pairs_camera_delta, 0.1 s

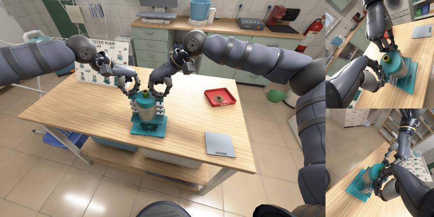R -10 -60 524, 0 67 74, -99 -8 7, 19, tips 14 29 124, 24 64 125, 6 62 125, -10 40 60, -21 40 54. L -134 -72 535, 0 68 74, -78 46 -43, 18, tips 14 -30 124, 24 -64 126, 6 -63 124, -10 -40 60, -21 -39 54. Base. Head -6 48. Camera 586, 0 -67 -74

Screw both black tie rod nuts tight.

R: position x=+0 y=+1 z=-2 rotation rx=+0.0 ry=+13.6 rz=+14.9 grip=-15 thumb thumb_x=+4 thumb_y=+16 thumb_z=-5 index index_x=-1 index_y=-8 index_z=-2 middle middle_x=+0 middle_y=-7 middle_z=-3 ring ring_x=+0 ring_y=+0 ring_z=-3 little little_x=+0 little_y=+0 little_z=-2 | L: position x=+1 y=+0 z=-1 rotation rx=+0.0 ry=+13.8 rz=+14.8 grip=-15 thumb thumb_x=+4 thumb_y=-21 thumb_z=-7 index index_x=-2 index_y=+15 index_z=-5 middle middle_x=+0 middle_y=+7 middle_z=-3 ring ring_x=+0 ring_y=-1 ring_z=-2 little little_x=+0 little_y=+0 little_z=-1 | base forward=+0 left=+0 turn_left=+0.0
